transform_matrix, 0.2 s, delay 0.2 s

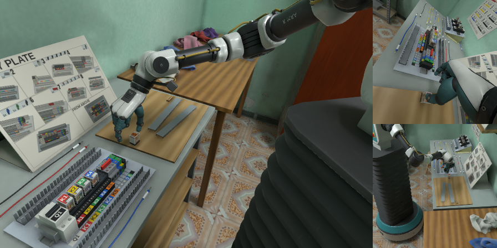R 376 -449 859, 0 0 -100, 86 52 0, 39, tips 15 10 124, 16 84 125, 6 43 74, -10 40 66, -22 39 59. Base. Camera 452 144 1322, -33 -75 -57, -94 33 11
matrix: -0.517 0.856 -0.001 0.376 0.856 0.517 -0.001 -0.449 -0.001 -0.002 -1.000 0.859; gripper: 0.039; thumb: 0.015 0.010 0.124; index: 0.016 0.084 0.125; middle: 0.006 0.043 0.074; ring: -0.010 0.040 0.066; little: -0.022 0.039 0.059
base: 0.000 0.000 0.000

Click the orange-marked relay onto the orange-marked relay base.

matrix: -0.696 0.718 0.003 0.355 0.718 0.696 0.006 -0.478 0.002 0.007 -1.000 0.854; thumb: 0.015 0.010 0.125; index: 0.016 0.084 0.126; ring: -0.010 0.040 0.065; little: -0.021 0.039 0.059
